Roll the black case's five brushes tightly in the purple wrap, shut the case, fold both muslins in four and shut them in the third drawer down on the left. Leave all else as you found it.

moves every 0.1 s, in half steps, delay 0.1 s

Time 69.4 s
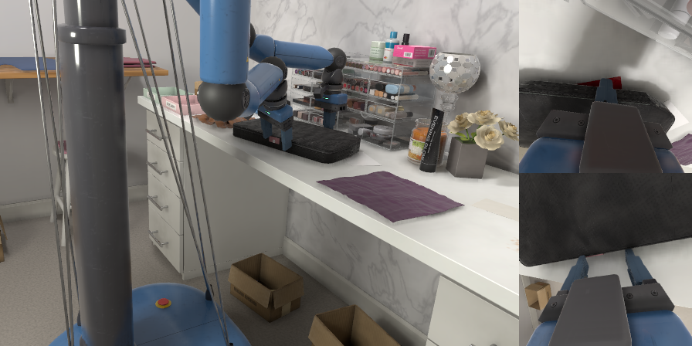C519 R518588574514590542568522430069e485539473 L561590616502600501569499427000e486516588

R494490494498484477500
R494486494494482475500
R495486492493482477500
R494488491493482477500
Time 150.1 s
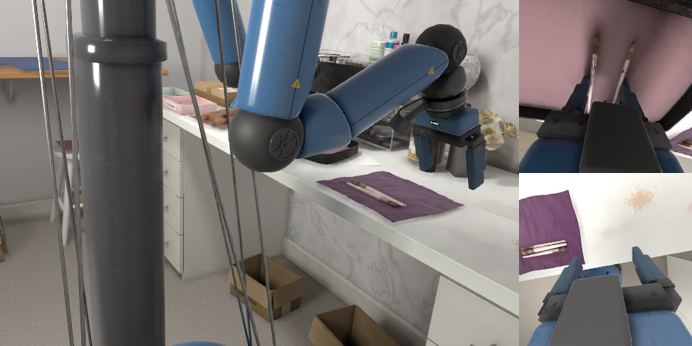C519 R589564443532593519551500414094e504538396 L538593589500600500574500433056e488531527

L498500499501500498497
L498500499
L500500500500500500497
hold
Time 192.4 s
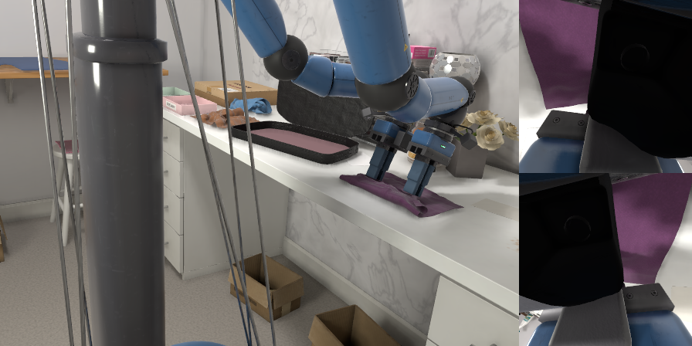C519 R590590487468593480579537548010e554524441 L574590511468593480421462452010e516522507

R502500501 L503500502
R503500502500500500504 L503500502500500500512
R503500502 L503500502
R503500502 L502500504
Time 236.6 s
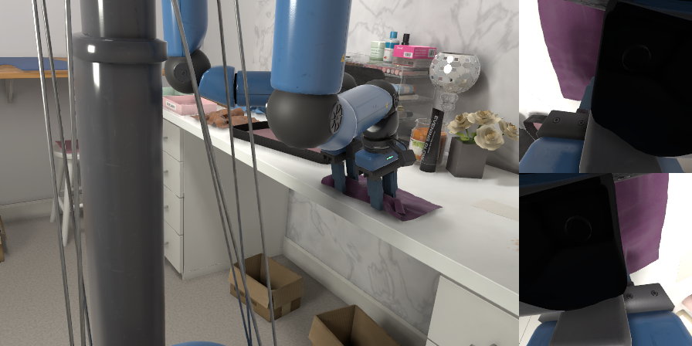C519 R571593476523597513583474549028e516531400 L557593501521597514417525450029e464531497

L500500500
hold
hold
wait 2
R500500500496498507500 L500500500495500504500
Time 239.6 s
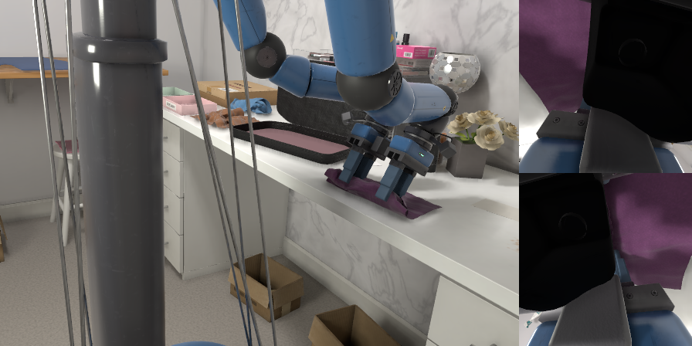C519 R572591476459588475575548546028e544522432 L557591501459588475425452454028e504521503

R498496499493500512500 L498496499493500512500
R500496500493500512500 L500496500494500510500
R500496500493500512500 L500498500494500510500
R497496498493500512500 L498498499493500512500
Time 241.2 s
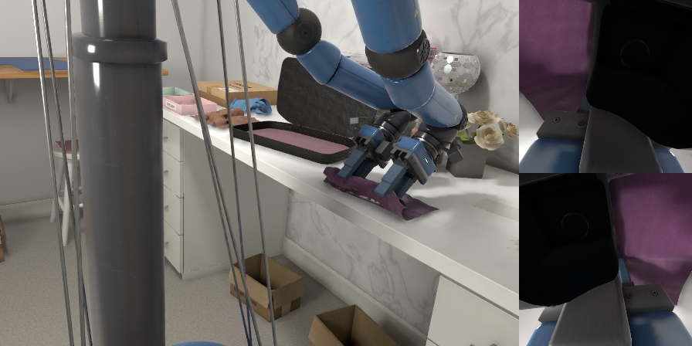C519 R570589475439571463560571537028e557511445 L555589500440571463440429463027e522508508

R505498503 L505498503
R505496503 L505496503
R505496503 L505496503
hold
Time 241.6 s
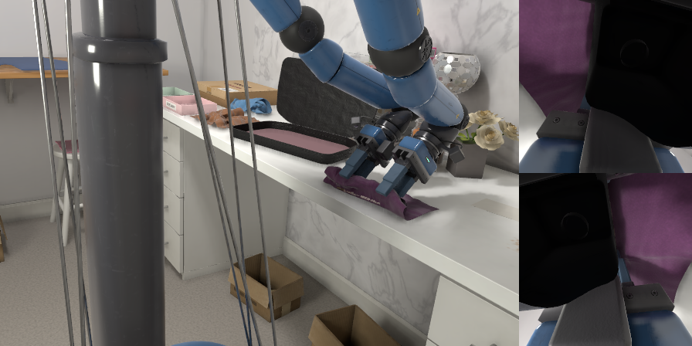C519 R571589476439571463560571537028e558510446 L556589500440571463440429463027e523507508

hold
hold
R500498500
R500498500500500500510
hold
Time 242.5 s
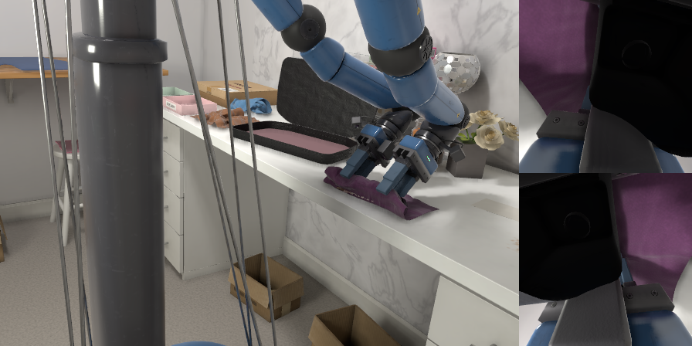C519 R572589476439571463560571537037e559510446 L557589500440571463440429463024e524507509

hold
R499498502
hold
hold
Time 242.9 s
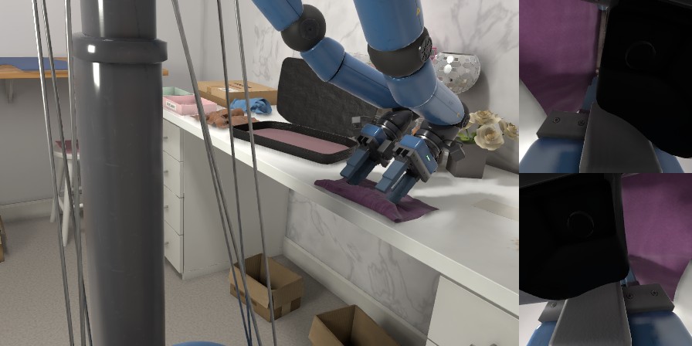C519 R571588476439570463560571537038e558510446 L557589501440571463440429463024e524507509

hold
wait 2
R505492503
R515484506501500498507
R525484513504500493500
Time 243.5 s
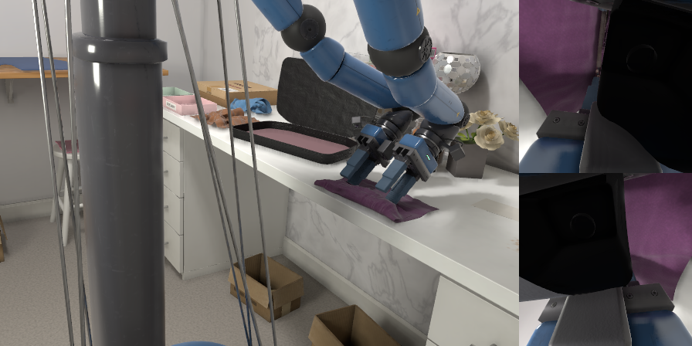C519 R572588476439570463560571537038e558510446 L557589500440571463440429463024e524507509

R529486517508500486510
R523490516510500483500
R514494508512500479500
R510494506512500479500
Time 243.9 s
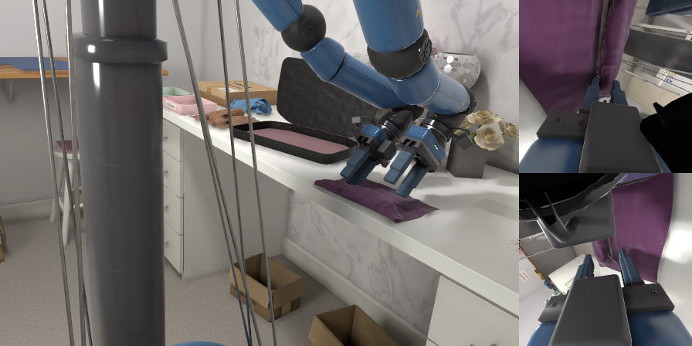C519 R578584480446578467566563541048e557511444 L557589501440571463440429463024e524507509

R507494504512500479500
R500496500513500478500
R490496494513500478500
R486496492513500478500
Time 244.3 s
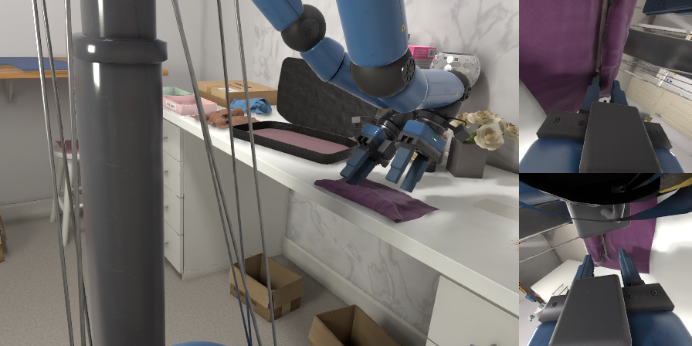C519 R579583480460588476575547546048e549519437 L557589501440571463440429463024e524507509

R486496492513500478500
R486496492514500476500
R486496492513500478503
R488500493515500479500
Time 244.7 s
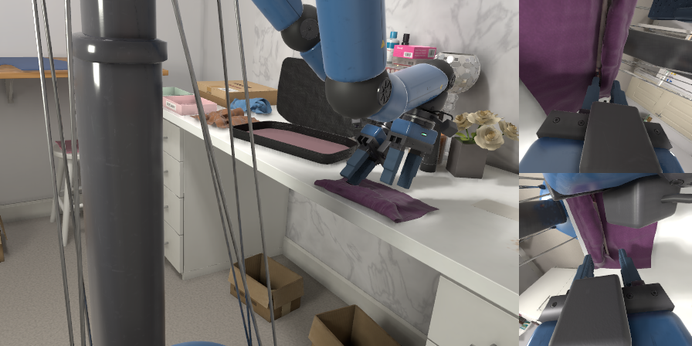C519 R576582479477596486582527550048e538526426 L557589500440571463440429463024e524506509

R491506495514500480500
R491508495512500479500
R491508495512500479500
R490508494512500479500
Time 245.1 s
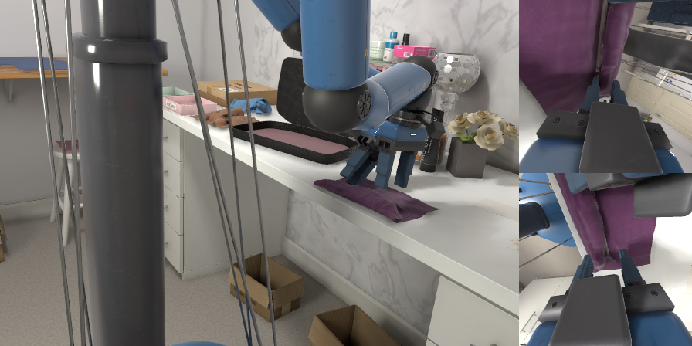C519 R574583477493600496585508552051e529529417 L557589501440571463440429463024e524506509

R490506494513500478500
R490506494513500478500
R491506495511500481500
R497504498507500488500
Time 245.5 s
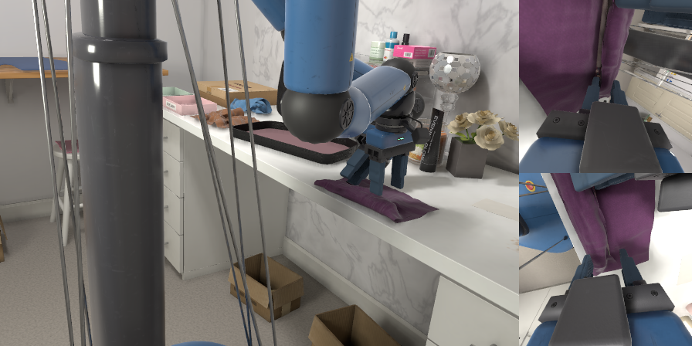C519 R572585476510599506585489552051e521531407 L557589501440571463440429463024e524507509

hold
R500500500
hold
L500498500500500500506
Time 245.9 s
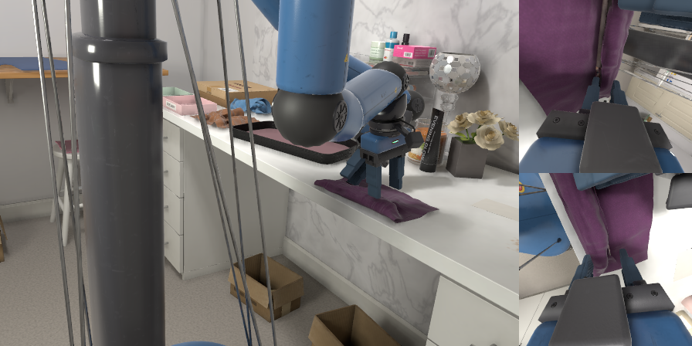C519 R571585476515598509584482551051e519531404 L557589500440571463440429463024e524507509

L503496502
L505496503
L507494504
L509494505
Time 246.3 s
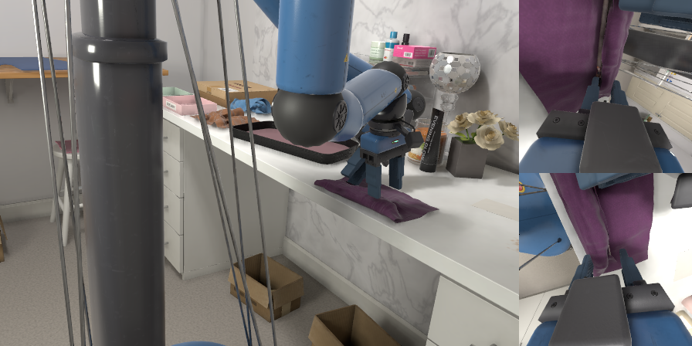C519 R571585476515598509584482551051e519531404 L557588501440571463440429463030e525505509

L509494505500502500500
L506494506
hold
L502498501
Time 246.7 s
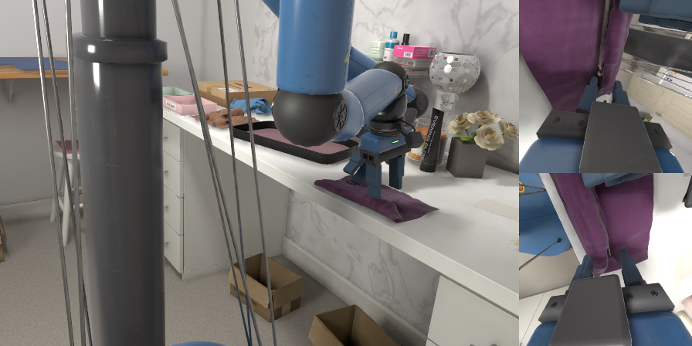C519 R571585476515598509584483551051e519531404 L559587502440571463439429463030e528502510

hold
hold
R500500500500500500525 L512494507505500491514
L522486513510500483500
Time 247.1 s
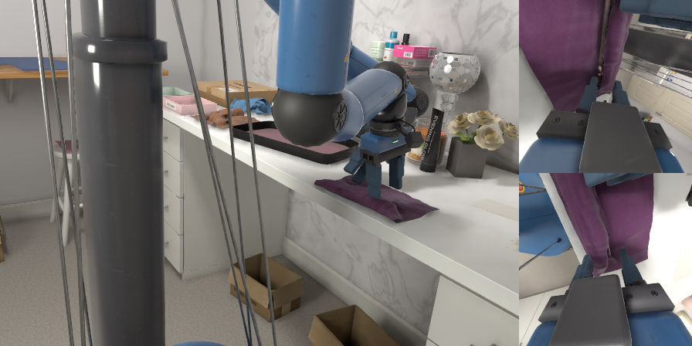C519 R571585476515598509584483551051e519531404 L559587502440571463439429463030e529502510

L517484510511500481530
L505490503512500479500
L495496497513500478500
L491498495514500476500
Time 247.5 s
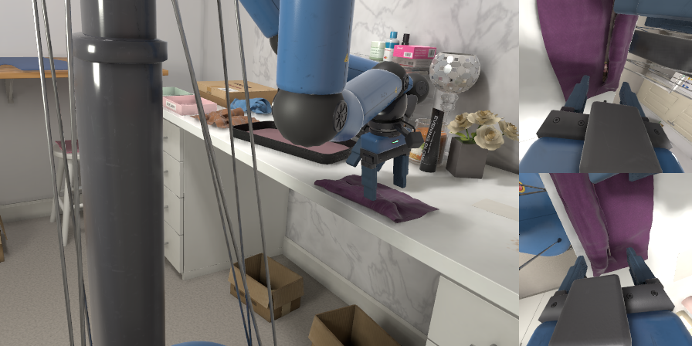C519 R571585476515598509584483551076e519531404 L563584504451582470430442458060e517513507

L493496496514500476500
L493496496513498478500
R498498499499500502500 L492498493513500478516
R495498497496500507500 L484502488516500477500
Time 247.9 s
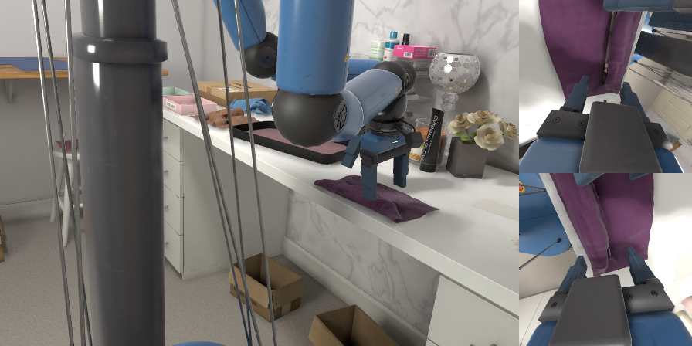C519 R571585476515598509584483551076e519531404 L561583503467592479421461452060e502522503

R493498496493500512500 L476504486517500475500
R491498495492500514500 L474504485515500474500
R491496495492500514500 L474504485514500476500
R491496495492500514500 L474504485514500476500
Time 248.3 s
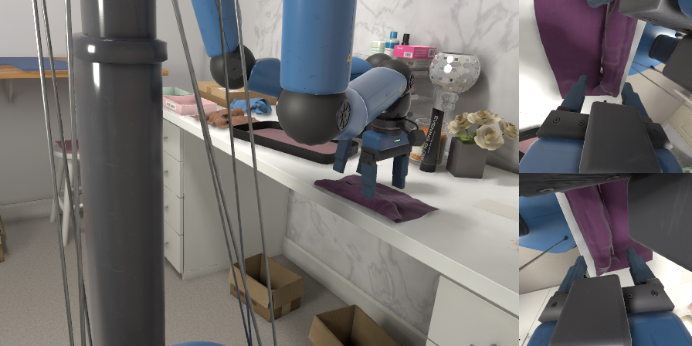C519 R570585475508600505585491552076e520531406 L557584500485599491416483448072e486528499

R493498496494500510500 L479504488512500479500
R499498497497500505500 L490502494507500488500
R501500498
L500500500
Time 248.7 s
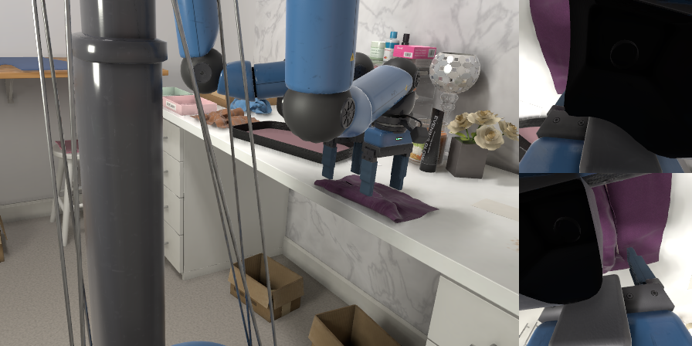C519 R569584474500600500585500552076e522530409 L552585498500600500415500448076e473530497

hold
R499504502500500500492 L500504500500500500492
R499512502 L498512499
R500518500 L498518499
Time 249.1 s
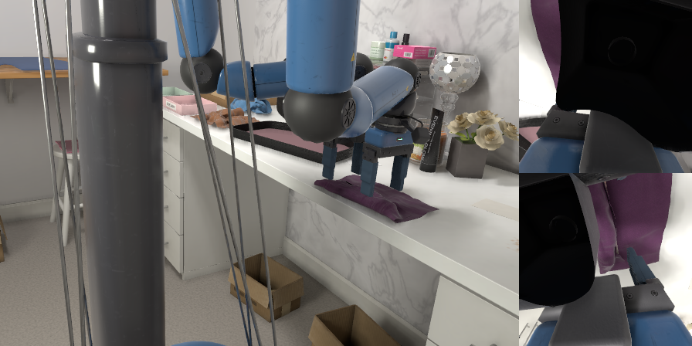C519 R569585474500600500585500552076e522530409 L553585498500600500415500448076e473530497

R502520501 L500520500
R502520501 L500520500499502502500
R502520501 L502520501
R500520500 L500520500
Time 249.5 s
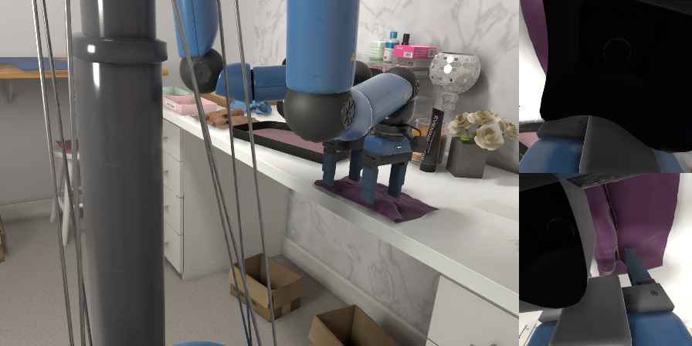C519 R569589474500600500585500552068e523530409 L552589498500600500414500448068e473530497

R500520500 L500520500
R500516500 L498516499
R502508501 L500508500
L500502500
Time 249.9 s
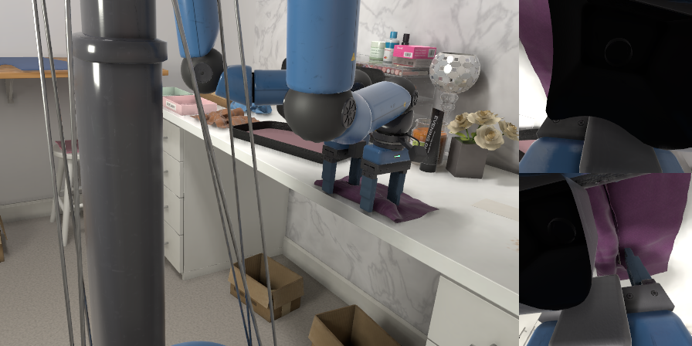C519 R569594474500600500585500552068e523530409 L552594498499600500414499448068e473530497

hold
hold
R498500499500500500497 L498500499500500500497
hold
hold
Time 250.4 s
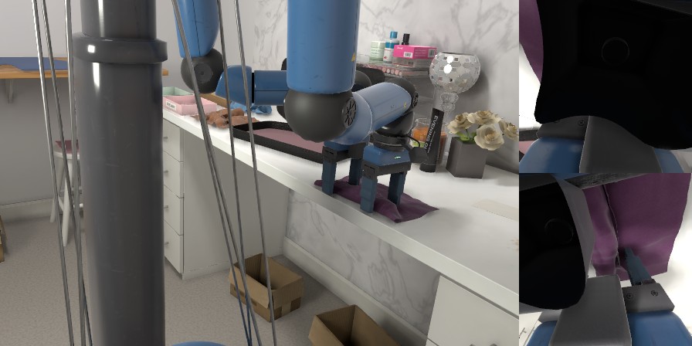C519 R569594474500600500585500552068e523530409 L552594498499600500414499448068e473530497

hold
R500500500500500500497
L500498500500500500497
hold
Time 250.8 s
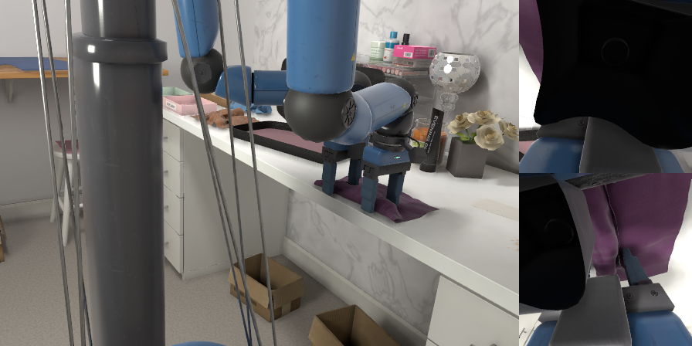C519 R569594474500600500585500552062e523530409 L552594498499600500414499448065e473530497

R500498500 L500500500
R500498500500500500497 L500500500500500500497
hold
R500500500500500500497 L500500500498500499497
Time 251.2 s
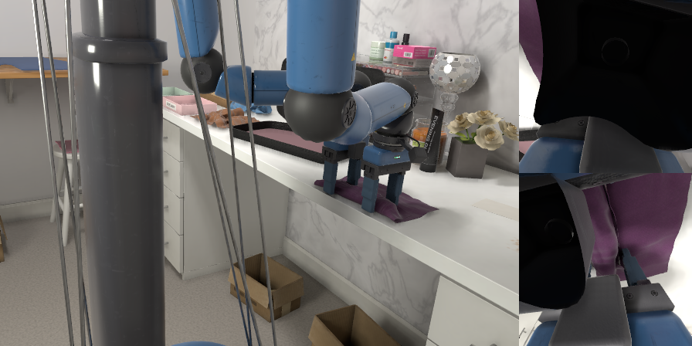C519 R569594474500600500585500552059e523530409 L552594498499600500414499448059e473530497

hold
hold
R500500500500500500497 L500498500502500501497
hold
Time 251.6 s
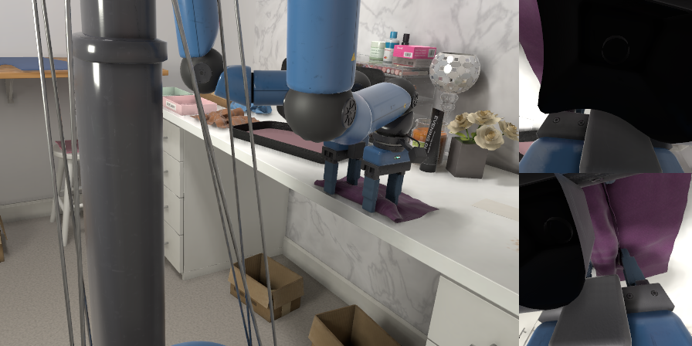C519 R569594474500600500585500552056e523530409 L552594498500600499414499448056e473530497

R500500500500500500497 L500500500500500500497
hold
R500498500500500500497 L500500500500500500497
hold
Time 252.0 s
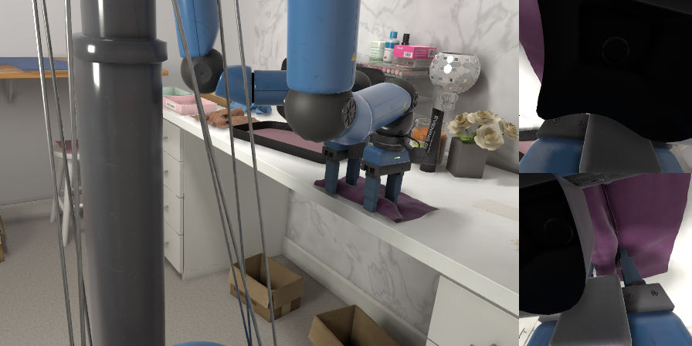C519 R569594474500600500585500552050e523530409 L552594498499600500414499448050e473530497

hold
R500500500500500500497 L500500500500500500497
hold
R500500500500500500497 L500500500500500500497
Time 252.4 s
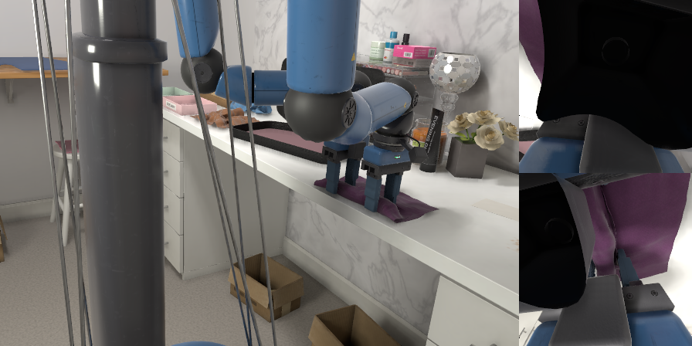C519 R569594474500600500585500552044e523530410 L553594498499600500414499448044e473530497

hold
hold
hold
R498500499500500500497 L498498499500500500497
hold
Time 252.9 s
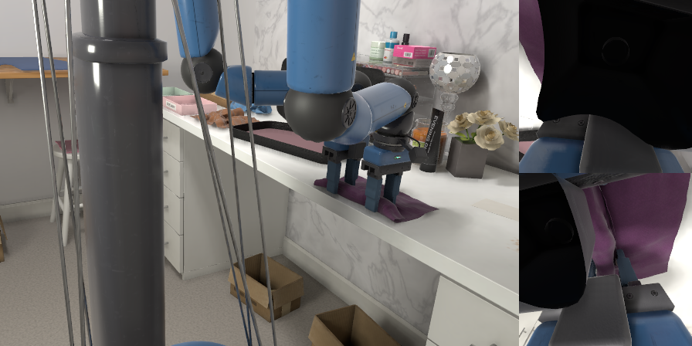C519 R569594474500600500585500552041e523530410 L553594498499600500414499448041e473530497

L500500500
hold
R500498500500500500497 L500500500500500500497
hold
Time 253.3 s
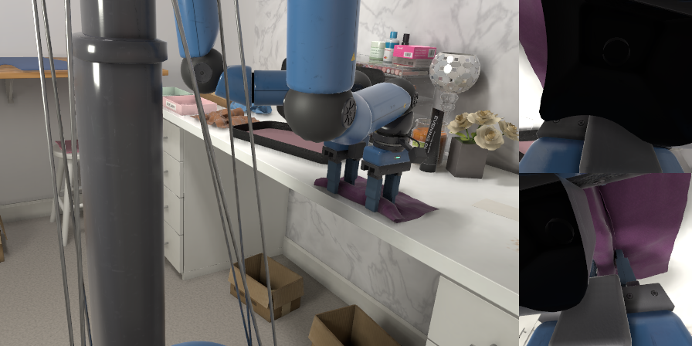C519 R569594474500600500585500552038e523530409 L552594498499600500414499448038e473530497

R500500500500500500497 L498500499500500500497
hold
hold
R502500501500500500497 L500500500500500500497
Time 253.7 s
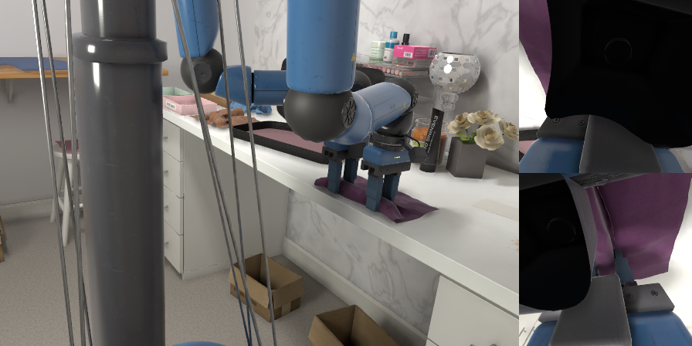C519 R569594474500600500585500552033e523530409 L552594498500600500415500448034e473530497

hold
R500500500500500500497 L500500500500500500497
hold
R500498500500502500497 L500500500500500500497
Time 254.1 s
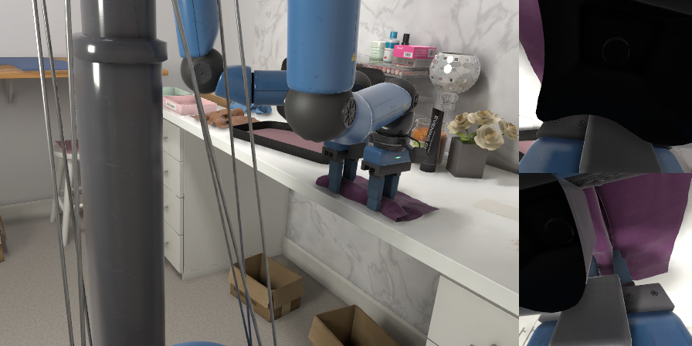C519 R569594474500600500585500552029e523530410 L553594498500600500415500448029e473530497

hold
hold
R500500500500500500497 L500500500500500500497
hold
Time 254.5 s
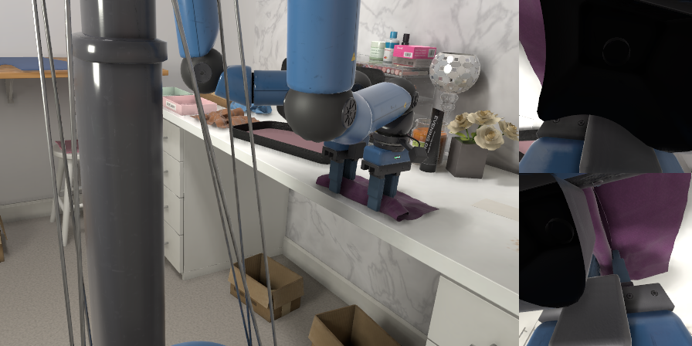C519 R569594474500600500585500552026e523530410 L553594498500600500415500448026e473530497

hold
hold
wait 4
R505500503 L503500502
R508500507 L507500504
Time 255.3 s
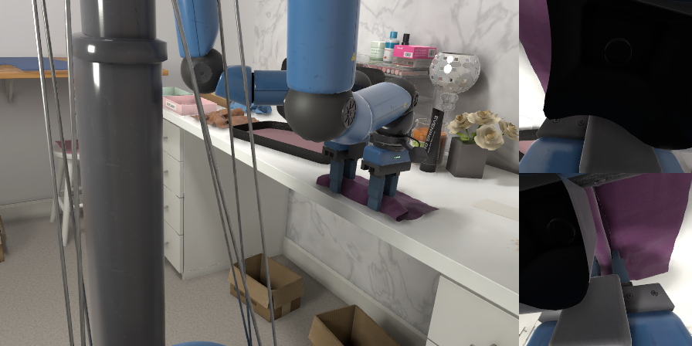C519 R569594474499600500585501552025e523530410 L553594498500600500415500448024e473530497

R509500508 L509500505
R510500506 L510500506
R510500506 L510500506
R510500506 L509500505
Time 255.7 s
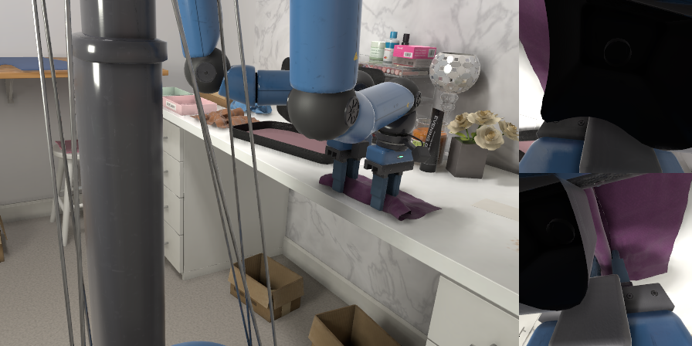C519 R571594476499600500585501552025e524530411 L555594499500600500415500448024e475530497

R509500505501500498500 L509500505
R509500505 L509500505
R510500506 L509500505500502500500
R510500506 L509500505
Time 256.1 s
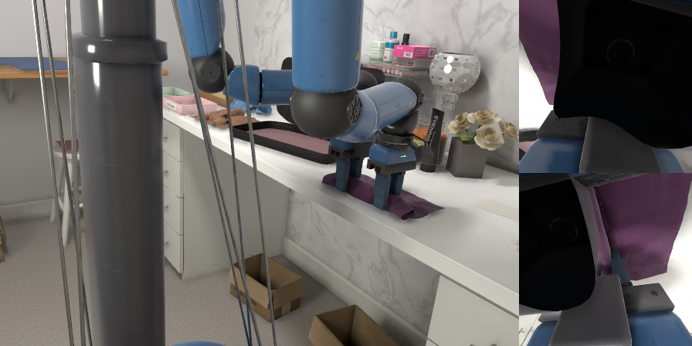C519 R573594477500600500585500552024e525530413 L557594501500600500415500448024e477530497

R510500506 L509500505
R509500505 L509500505
R509500505 L509500505
R509500508 L508500507
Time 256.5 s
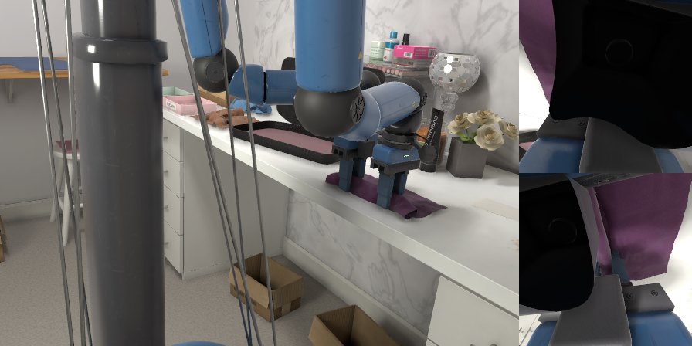C519 R575594478500600500585500552024e527530414 L559594502500600500415500448024e479529497

R509500508 L508500507
R509500505 L509500505
R509500505 L509500505
R510500506 L509500505
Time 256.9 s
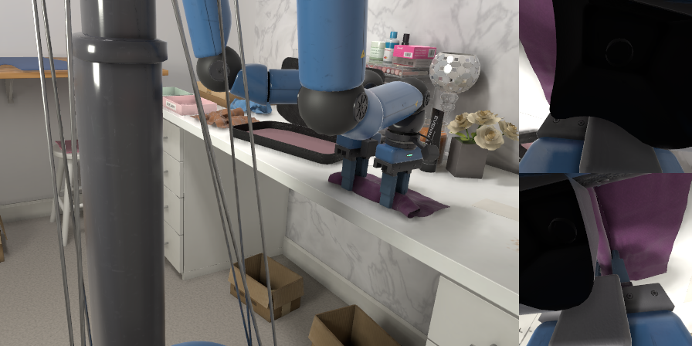C519 R577594479500600500585500552024e528529416 L561594503500600500415500448024e481529498

R510500506 L509500505
R509500505 L509500505
R509500505 L509500505
R509500505 L509500505
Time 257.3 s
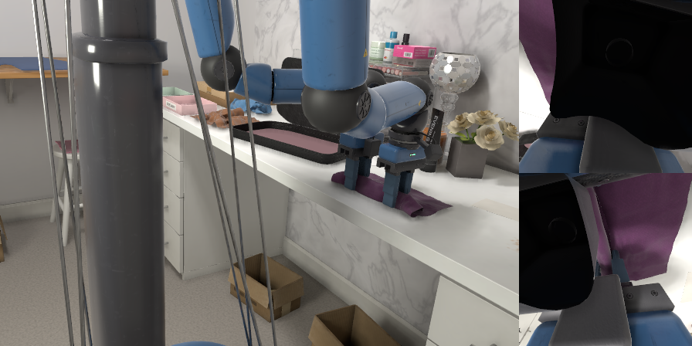C519 R579594480500600500585500552024e530529418 L563594504500600500415499448024e483529498

R507500504
hold
R500500500
hold
hold
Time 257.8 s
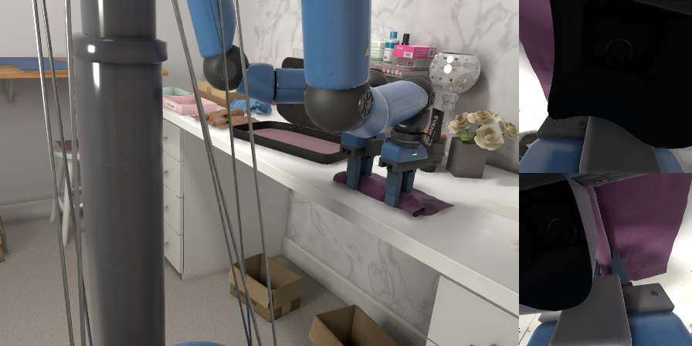C519 R580594481500600500585500552024e530529419 L564594505500600500415500448024e484528498

L500500500
R500500500500502500503 L500500500500502500503
hold
hold
hold
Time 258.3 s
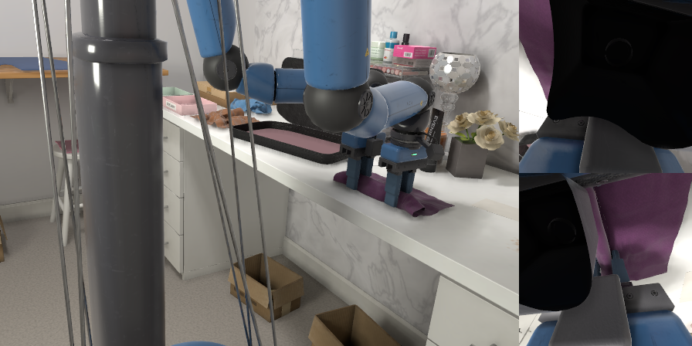C519 R580594481500600500586500552024e530529419 L564594505500600500414500449024e484528498

L500500500498500499503
hold
L500498500
hold
